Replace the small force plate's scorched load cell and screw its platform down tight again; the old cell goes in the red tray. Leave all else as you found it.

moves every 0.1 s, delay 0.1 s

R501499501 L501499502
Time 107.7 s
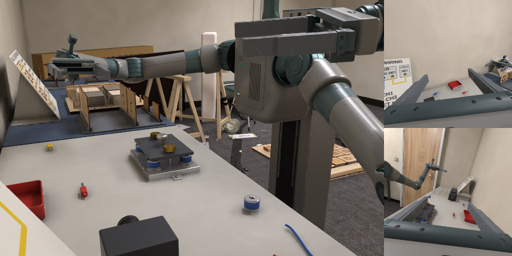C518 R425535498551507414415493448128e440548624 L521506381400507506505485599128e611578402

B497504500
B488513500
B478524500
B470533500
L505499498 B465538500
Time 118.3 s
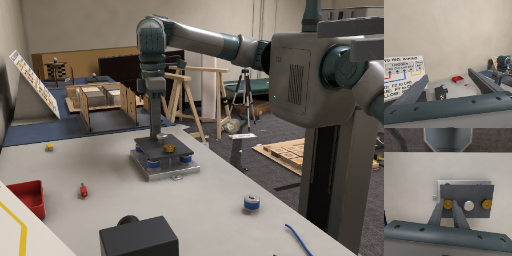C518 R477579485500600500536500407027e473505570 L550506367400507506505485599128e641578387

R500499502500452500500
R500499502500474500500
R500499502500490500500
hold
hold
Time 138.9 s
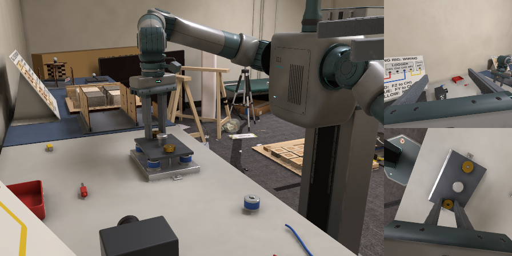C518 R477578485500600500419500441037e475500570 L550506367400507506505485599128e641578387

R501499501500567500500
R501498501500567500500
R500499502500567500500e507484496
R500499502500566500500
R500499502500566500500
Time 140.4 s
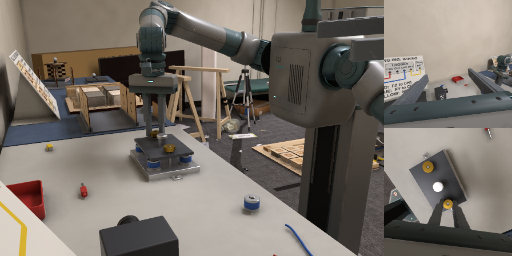C518 R477578485500600500401500512027e477494569 L550506367400507506505485599128e641578387

R501498501499434500500
R501498501499434500500
R501498501499434500500
R501498501500433500500
R501498501500433500500e496514501
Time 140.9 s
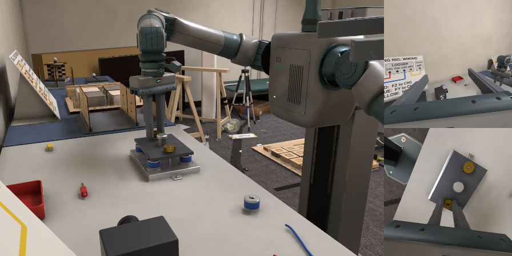C518 R477578485500600500434500425027e475500570 L550506367400507506505485599128e641578387

R501497501500433500500
R501497502500434500500
R501497502500434500500e497512500
R501497502500434500500
R501497502500433500500
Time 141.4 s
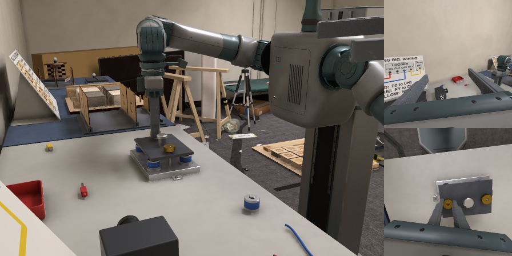C518 R477578485500600500524500403027e473506570 L550506367400507506505485599128e641578387

R501497502500433500500e498510500
R501497502500433500500
R501497502500437500500
R501498502500455500500
hold
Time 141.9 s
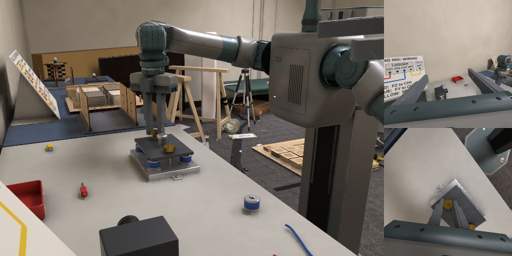C518 R477577485500600500593500463027e472510571 L551506367400507506505485599128e641578387

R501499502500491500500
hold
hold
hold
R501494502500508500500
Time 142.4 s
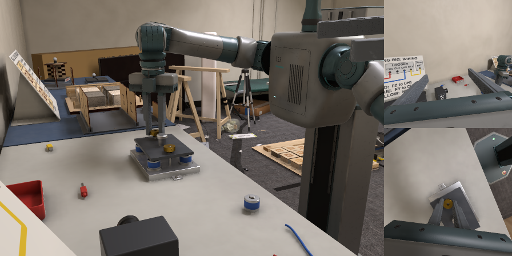C518 R477577485500600499597500476027e472511571 L550506367400507506505485599128e641578387

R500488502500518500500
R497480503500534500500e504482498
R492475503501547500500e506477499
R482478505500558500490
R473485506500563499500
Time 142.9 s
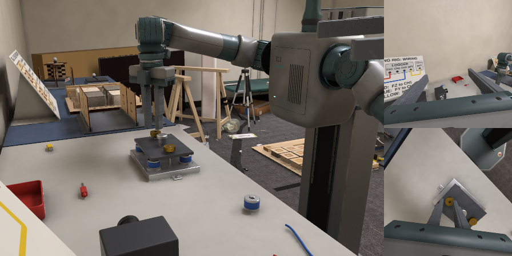C518 R475571486500600500579500439029e473506571 L551506367400507506505485599128e641578387

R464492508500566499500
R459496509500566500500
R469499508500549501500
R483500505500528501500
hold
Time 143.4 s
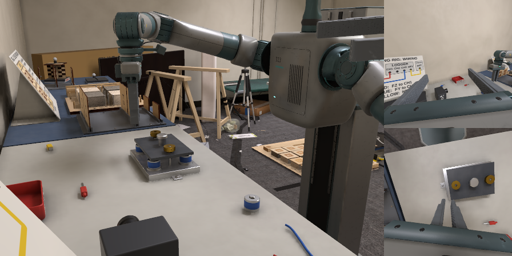C518 R461569488500600500506500400018e474502573 L550506367400507506505485599128e641578387

R499499501499503500503
hold
hold
R504499501500506500525
R508500500500515500500
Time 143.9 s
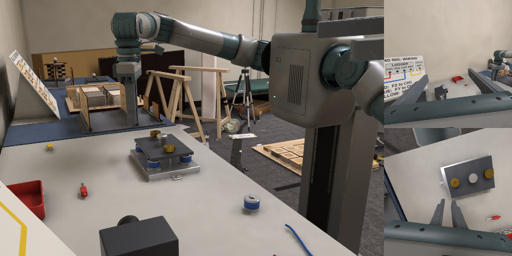C518 R460569489500600500500500400036e474502573 L550506367400507506505485599128e641578387

R515500498500528500500
R521501497500540500500
R526502496500550500500
R528502496500556500500e506486493
R528504495500559500500e507485492
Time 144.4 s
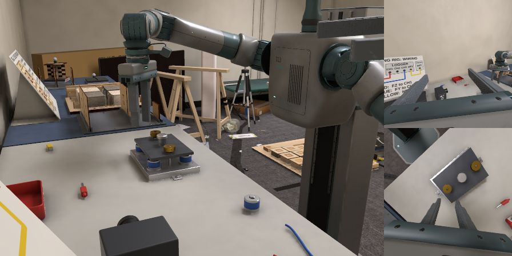C518 R468570487500600500452500412046e474500573 L550506367400507506505485599128e641578387

R526506496500559500500e507486492
R520510497500556500500e505491492
R514514499500551499500e503495494
R507516500500539499500
R503515501499526500500
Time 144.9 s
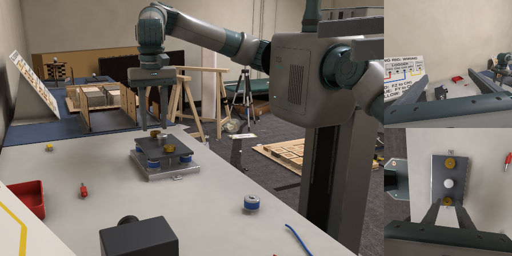C518 R476574485500600500404500474046e477495570 L551506367400507506505485599128e641578387

R502512501499514500500
R501507501500506500460
R500503501500502500460
R500501501500501500472
hold
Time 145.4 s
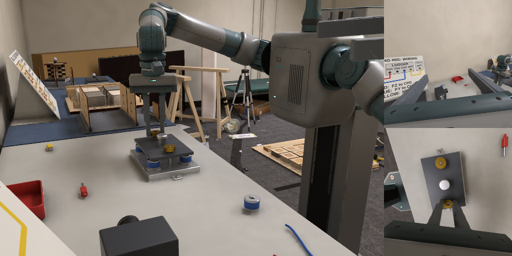C518 R477578485500600500400500491027e477495569 L551506367400507506505485599128e641578387

R500501501500496500500
R500501501500477500500
R500500501500455500500
R500500501499439500500
R500500501499432500500e495515501
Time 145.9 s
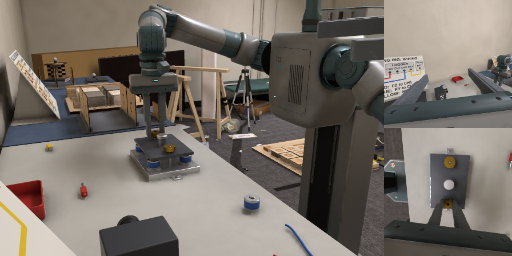C518 R477578485500600500407500463028e476497569 L551506367400507506505485599128e641578387

R500499502500428500500
R500499502500428501500
R500499501500428501500
R501498501500429500500
R501498501500428500500e497513498
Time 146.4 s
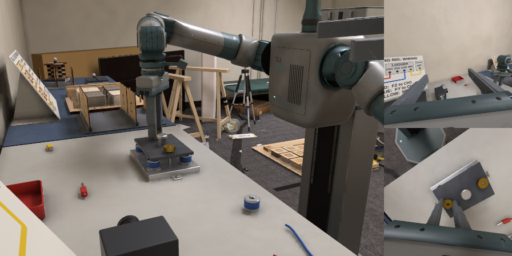C518 R477578485500600500482500402030e474503570 L550506367400507506505485599128e641578387

R501498501500428500500
R501498501500429500500
R500498501500433500500
R500498501499451500500
hold
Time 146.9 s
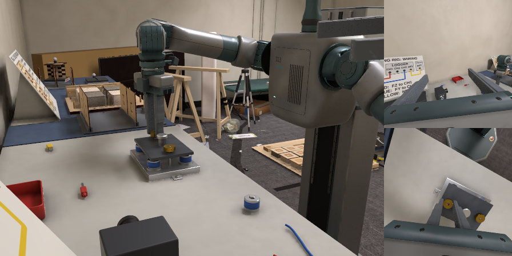C518 R477577485500600500572500431030e473508570 L550506367400507506505485599128e641578387

hold
R501499501500497500500
hold
hold
R501497501
R501495501
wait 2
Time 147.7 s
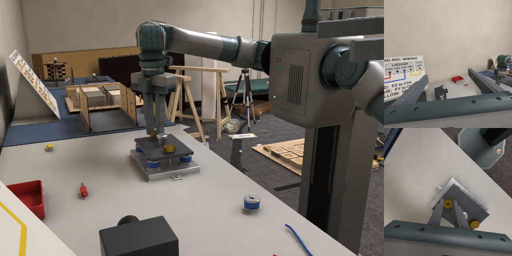C518 R477577485500600500582500443027e472510570 L550506367400507506505485599128e641578387

hold
R501495502500486500500e501497498
R501495502500473500500
R501495502500463500500
R501495501500462500500
R500495501500470500500
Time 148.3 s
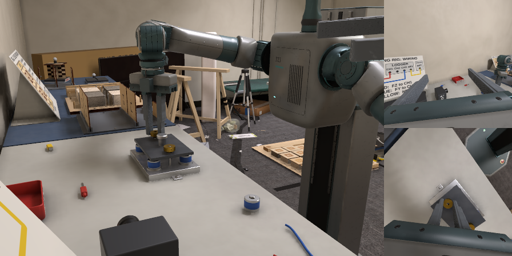C518 R477577485500600500593500462028e472509570 L550506367400507506505485599128e641578387

R500498502500483500500
R500501502500493500500
hold
R501499501
hold
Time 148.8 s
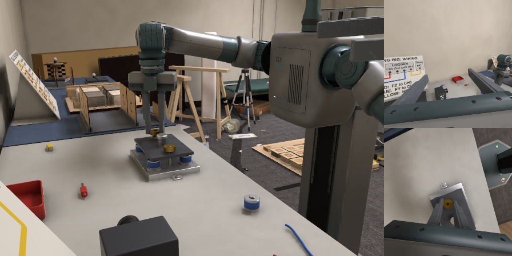C518 R477576485500600500599500488028e472510570 L550506367400507506505485599128e641578387

R501496501500504500500
R501492501500511500500
R499486502500523500500
R497479502500537500500
R490477503500549500500e504482502
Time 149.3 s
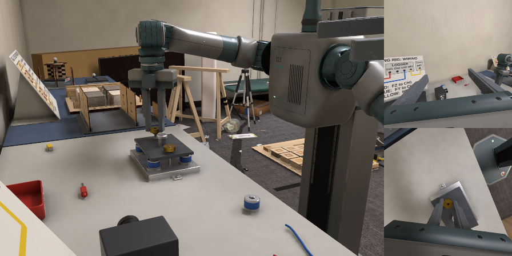C518 R476574485500600500596500472028e473509570 L550506367400507506505485599128e641578387

R482481505500557500500e504482503
R473487507500561500500e503486504
R467493508500562500500e502491504
R462497509500563500500e501494503
R461500509500564501500
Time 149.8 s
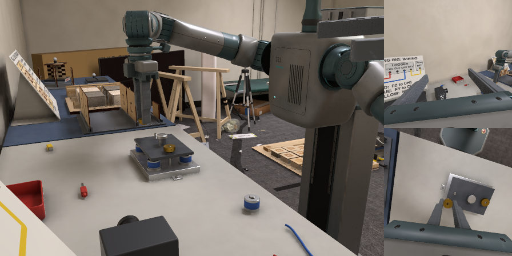C518 R467568487501600500543500410028e474502572 L550506367400507506505485599128e641578387

R462504509500564501500
R465509508500563501500
R468515507500563501500
R470521507500563501500
R474526506500563501500e499509497
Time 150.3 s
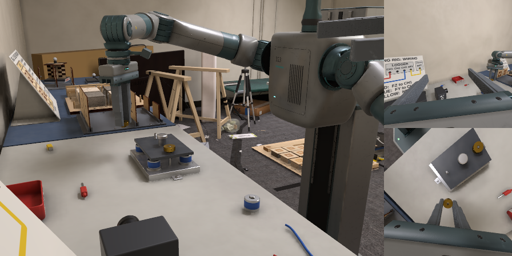C518 R452571490500600500454501411028e474502573 L550506367400507506505485599128e641578387

R479529506499562501500e498509496
R486531504499561501500e498510496
R492533503499558500500e498511496
R497531502499550500500e498511496
R500527501500537500500e498513494
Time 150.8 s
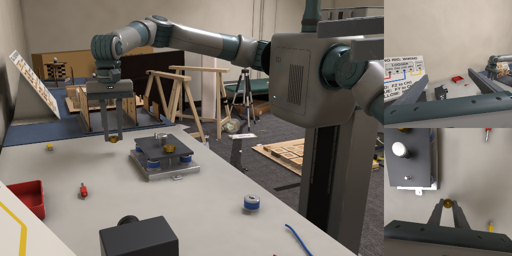C518 R444585492500600500402500479028e473506572 L550506367400507506505485599128e641578387

R501520501500524500500e499510496
R501513501
R501506502500505500518
hold
hold
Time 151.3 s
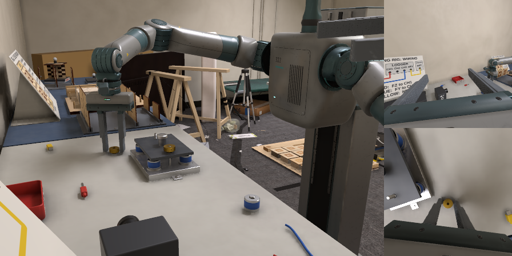C518 R444592492500600500400500507047e472509571 L550506367400507506505485599128e641578387

hold
R500499501
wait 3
R501494501500506500500
R501487501500514500500
R502475500500527500500
R504466498500538500500
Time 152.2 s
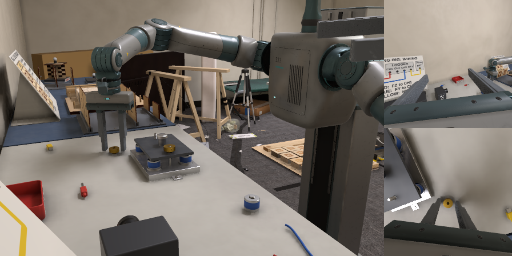C518 R444591492500600500401500514046e473508571 L550506367400507506505485599128e641578387

R511459493500549500500
R519457487500557500500
R528461480500561500500
R535468476500563500500e518467477
R540476472500564500500
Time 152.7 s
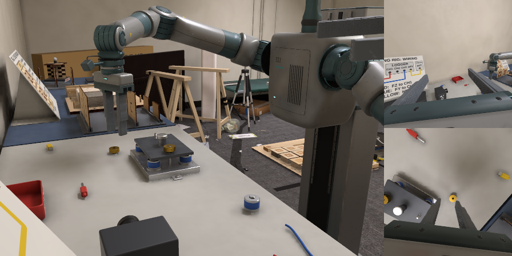C518 R449575487500600500433500574046e476497568 L550506367400507506505485599128e641578387

R543483470500564500500
R546488467500565500500
R547491466500566500500
R548493466500566500500
R548495466500566500500e533478460
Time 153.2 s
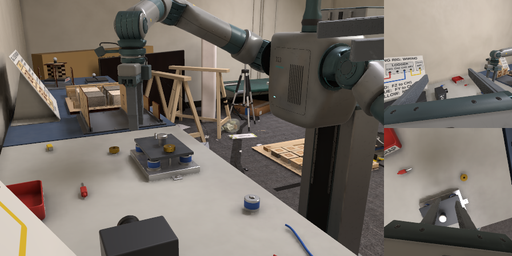C518 R467568474500600500520500598046e486485556 L550506367400507506505485599128e641578387

R546499467500564500500e534481460
R543503469499560499500e533485461
R534507476499549499500
R523509484499535500500
R513509492500520500500
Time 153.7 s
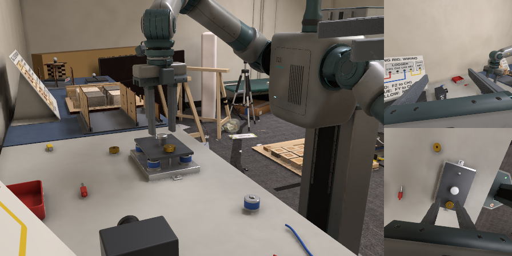C518 R485569460500600500589500546046e499476541 L551506367400507506505485599128e641578387

R506508497
hold
R501503501
hold
hold
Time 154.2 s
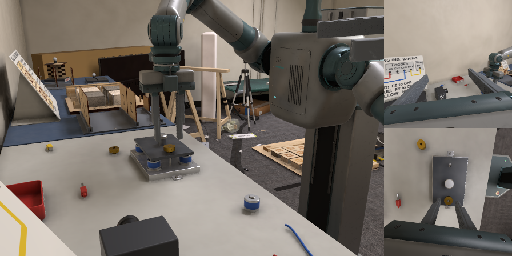C518 R488572457500600500595500530046e501476537 L550506367400507506505485599128e641578387

hold
R501503502
R501507502
R501513502
R502517502
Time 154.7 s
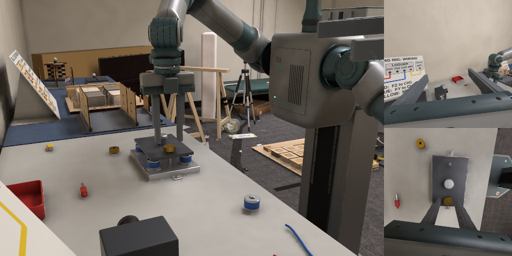C518 R488574457500600500595500530046e501477537 L551506367400507506505485599128e641578387

R502516501
R501512501
hold
R500503502
hold
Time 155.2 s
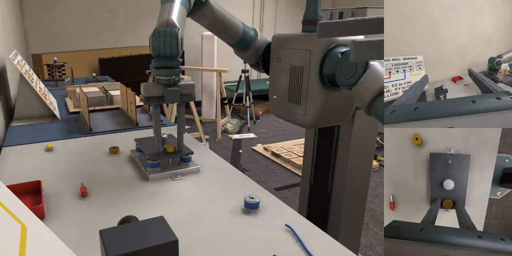C518 R489579457500600500595500530046e500479536 L550506367400507506505485599128e641578387

R500500501499500500472
R500499501
hold
R501499501500500500500
hold
R501499501500496500500
R501499501500491500500
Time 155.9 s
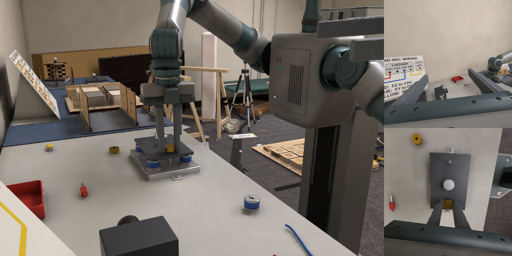C518 R488579457500600500595500530029e500479536 L550506367400507506505485599128e641578387

R501499501500483500500
R501499501500476500500
R501499501500467500500
R501499501500458500500
R501499501500447500500
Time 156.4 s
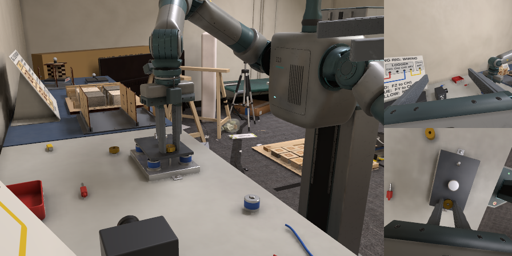C518 R489579457500600500584500554029e498481537 L550506367400507506505485599128e641578387

R501499501500439500500
R501499501500433500500
R501499501500430500500
R501499501500429500500
R501499501500429500500
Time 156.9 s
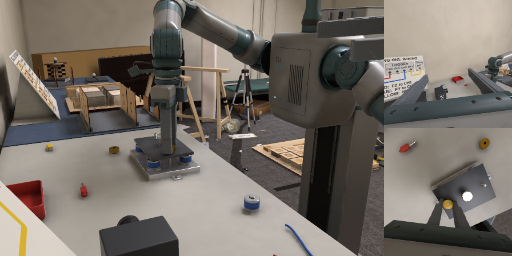C518 R489579457500600500513500599029e492488540 L550506367400507506505485599128e641578387

R501499501500429500500
R501499501500429500500
R501499501500429499500e493516501
R501498501500429500500
R501499501500429500500
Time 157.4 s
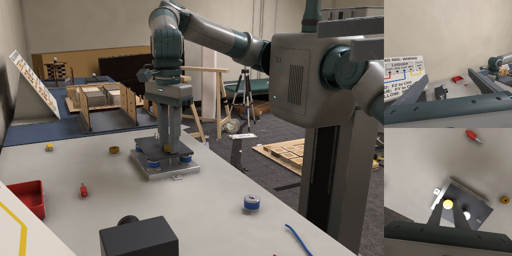C518 R489579457500600500422500562029e487496542 L550506367400507506505485599128e641578387

R501499501500429500500
R501499501500429500500
R501499501500430500500
R501499501500430500500
R501499501500429500500
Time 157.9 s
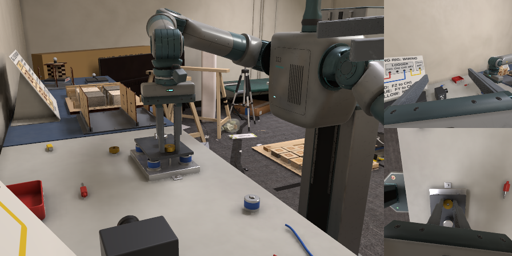C518 R489579457500600500406500465029e485502543 L550506367400507506505485599128e641578387

R501499501500429500500
R501499501500429500500
R501499501500429500500e498512499
R501499501500429500500
R501499501500429500500
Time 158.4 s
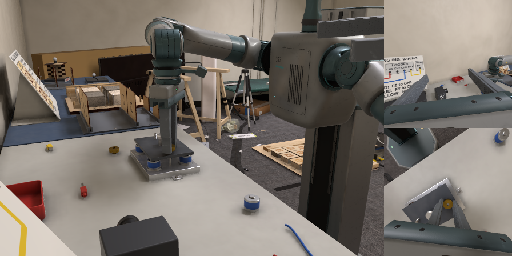C518 R488579457500600500482500402029e483508543 L550506367400507506505485599128e641578387

R501499501500429500500
R501499501500429500500
R501499501500433500500
R501499501500452500500
R501499501500474500500
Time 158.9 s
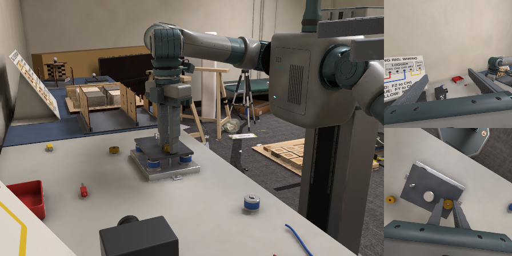C518 R489579457500600500575500433029e482512543 L550506367400507506505485599128e641578387

R501499502500490500500
hold
hold
hold
R501499501500503500510
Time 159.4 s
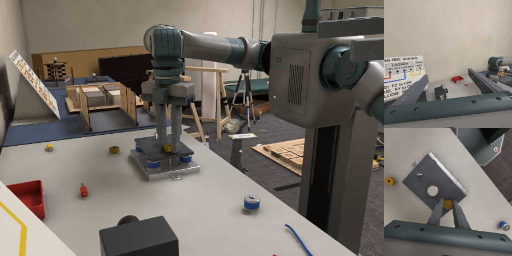C518 R489579457500600500588500452029e482513543 L550506367400507506505485599128e641578387

R501499501500509500508e502497498
R501499501500527500500
R500498501500546500500
R500499502500560500500
R500499501500566500500
